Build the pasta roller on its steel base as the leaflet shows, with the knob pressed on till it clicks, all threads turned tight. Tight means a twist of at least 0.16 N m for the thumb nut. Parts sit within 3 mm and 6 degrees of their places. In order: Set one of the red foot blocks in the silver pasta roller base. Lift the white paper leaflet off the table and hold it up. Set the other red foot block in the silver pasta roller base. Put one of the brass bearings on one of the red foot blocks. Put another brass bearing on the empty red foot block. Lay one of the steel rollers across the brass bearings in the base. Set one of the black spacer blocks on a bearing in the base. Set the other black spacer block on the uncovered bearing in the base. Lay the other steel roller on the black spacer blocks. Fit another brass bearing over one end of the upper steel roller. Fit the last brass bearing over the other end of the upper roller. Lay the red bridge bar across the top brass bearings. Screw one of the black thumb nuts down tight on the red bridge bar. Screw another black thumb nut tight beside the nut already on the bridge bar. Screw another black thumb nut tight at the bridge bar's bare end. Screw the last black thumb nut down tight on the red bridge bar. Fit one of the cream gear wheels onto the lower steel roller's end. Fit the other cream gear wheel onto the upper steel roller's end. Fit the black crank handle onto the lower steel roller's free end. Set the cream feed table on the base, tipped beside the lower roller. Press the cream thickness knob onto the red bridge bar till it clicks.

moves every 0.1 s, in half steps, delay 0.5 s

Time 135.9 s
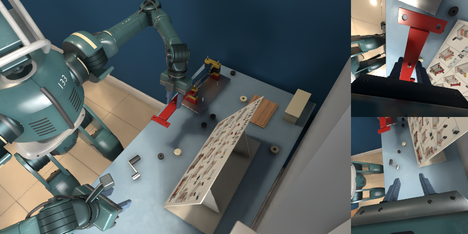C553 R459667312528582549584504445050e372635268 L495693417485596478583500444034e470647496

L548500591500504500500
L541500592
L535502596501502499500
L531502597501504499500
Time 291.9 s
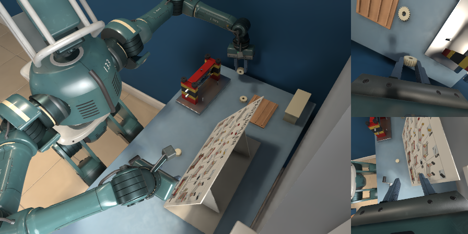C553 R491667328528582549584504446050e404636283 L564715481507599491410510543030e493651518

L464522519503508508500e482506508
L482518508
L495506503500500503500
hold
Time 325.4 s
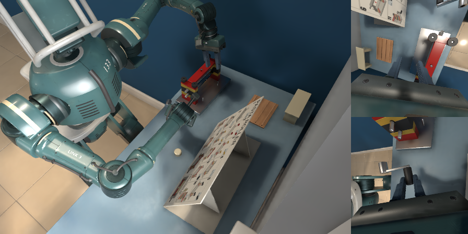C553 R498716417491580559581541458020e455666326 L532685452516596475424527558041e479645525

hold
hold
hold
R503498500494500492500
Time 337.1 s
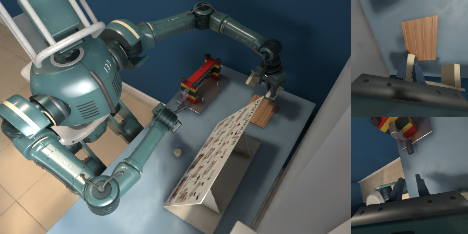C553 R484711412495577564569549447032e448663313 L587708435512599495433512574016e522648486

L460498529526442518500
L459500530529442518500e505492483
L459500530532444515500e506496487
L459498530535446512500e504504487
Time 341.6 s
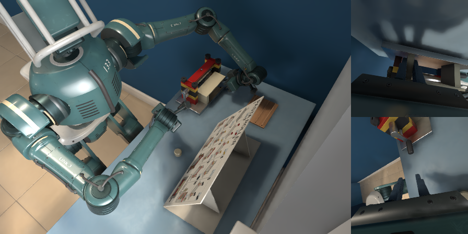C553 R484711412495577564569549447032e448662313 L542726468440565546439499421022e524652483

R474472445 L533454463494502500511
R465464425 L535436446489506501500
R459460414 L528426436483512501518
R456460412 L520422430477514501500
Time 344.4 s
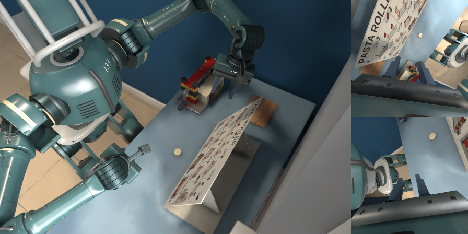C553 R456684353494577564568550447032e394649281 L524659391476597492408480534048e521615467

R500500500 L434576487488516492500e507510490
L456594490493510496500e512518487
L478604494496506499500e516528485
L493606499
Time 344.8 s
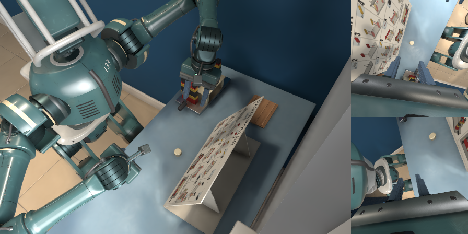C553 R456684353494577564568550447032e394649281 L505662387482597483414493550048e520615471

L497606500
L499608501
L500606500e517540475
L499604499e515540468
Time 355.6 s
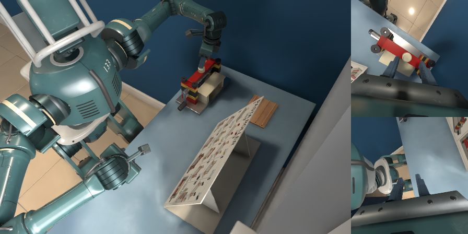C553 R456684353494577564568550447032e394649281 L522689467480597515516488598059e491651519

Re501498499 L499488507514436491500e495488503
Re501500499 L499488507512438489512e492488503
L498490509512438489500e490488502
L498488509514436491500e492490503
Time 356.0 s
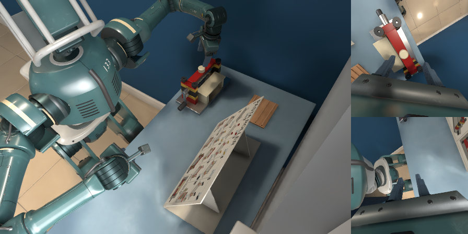C553 R456684353494577564568550447032e394649281 L522685469480597515468479592079e489648520

L499488507515436489500e495490503
L499490507515436489500e495492503
L498490509512436489500e490486502
L498490509512436489500
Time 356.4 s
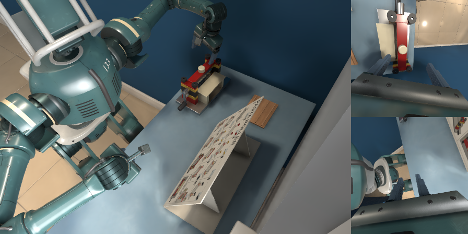C553 R456684353494577564568550447032e394649281 L521683470480597515427476564100e487645521

L499490507512436489500
L499490507512436489500e490482502
L498492509514436491500e487470502
L498490509514436491500e485464502
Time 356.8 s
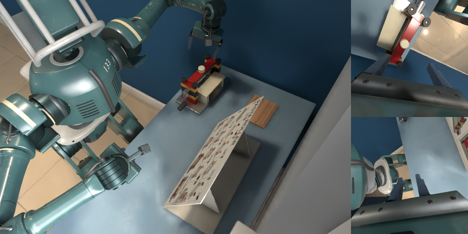C553 R456684353494577564568550447032e394649281 L521680472480597515404478519100e486642521

L499490507512436489500e480456501
L498490509512436489500e476444497
L498490509514436491500e474434493
L498490509514438491500e474428487
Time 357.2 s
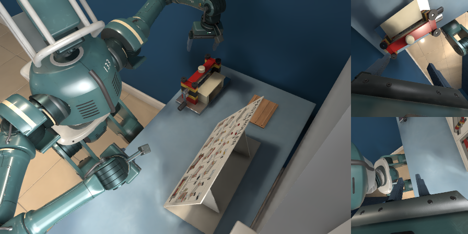C553 R456684353494577564568550447032e394649281 L520678474480597515408487464100e483638522

L498490509512438489500e474432484
L498490509512436489500e478452488
L498490509512436489500
L499490507514436491500
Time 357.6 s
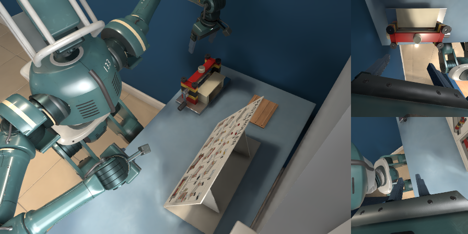C553 R456684353494577564568550447032e394649281 L520676476480597515431497428100e479627521

L498490509514436491500
L498490509514436491500
L499490510515436489500
L498490509514438488500
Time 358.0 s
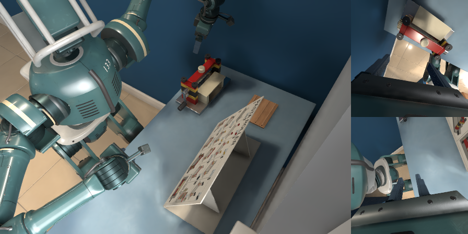C553 R456684353494577564568550447032e394649281 L520673478480597515473509404100e474615519

L498490509512438489500
L498490509514436491500e488484492
L498490509514436491500e488486492
L499488510514436491500e487478488
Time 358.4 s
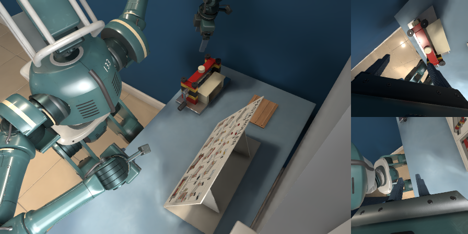C553 R456684353494577564568550447032e394649281 L519671479480597515522519404100e471609516

L498486511512436489500e485476487
L496488510512438489500e489494498
L496488510514438491500e490494496
L499488510514436491500e491494498
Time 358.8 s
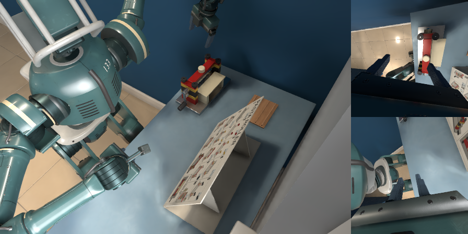C553 R456684353494577564568550447032e394649281 L519669482480597515570525433100e468605514

L499486510514436491500e490496499
L496486513514436491500e490502505
L496484513515436489500e489502503
L496484513512442489500e487490494
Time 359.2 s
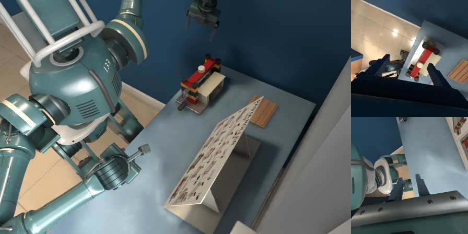C553 R456684353494577564568550447032e394649281 L518666484480597515594523476100e465601513

L499490507508464494500e490488491
L500496503e498494496
hold
hold
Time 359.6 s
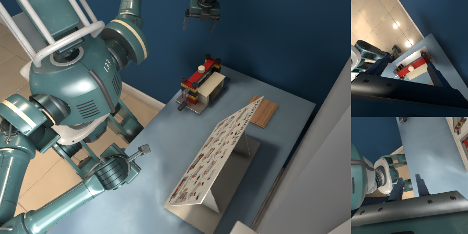C553 R456684353494577564568550447032e394649281 L518663486480597515597517520100e462601513

hold
hold
hold
hold
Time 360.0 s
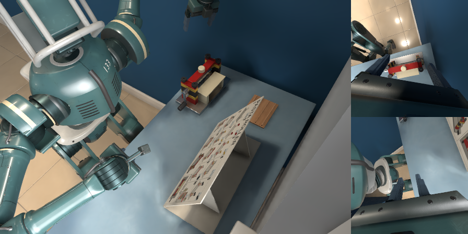C553 R456684353494577564568550447032e394649281 L517661487480597515590512541100e461599512

hold
hold
hold
hold
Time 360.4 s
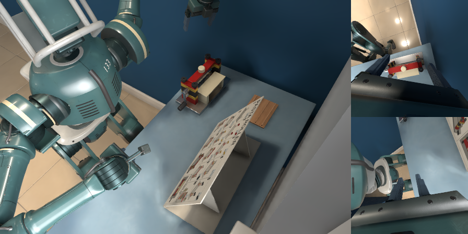C553 R456684353494577564568550447032e394649281 L517661487480597515590512541100e461600512

hold
hold
hold
hold
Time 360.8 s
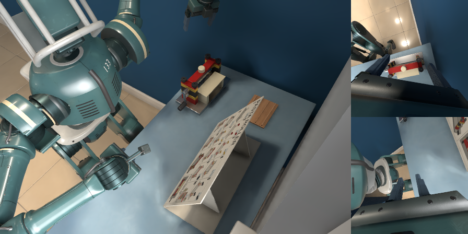C553 R456684353494577564568550447032e394649281 L517661487480597515590512541100e461600512

done
